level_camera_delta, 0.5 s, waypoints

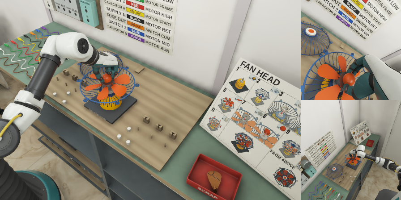R -159 568 659, 0 100 0, 66 0 75, 26, tips 15 27 124, 23 68 125, 6 69 125, -10 41 58, -21 40 53. Base. Camera 731, 1 72 69, 100 -1 0

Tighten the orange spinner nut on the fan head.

R501499499498626500485t502512497i499493499m500494498r500501497l500501499 B500500500
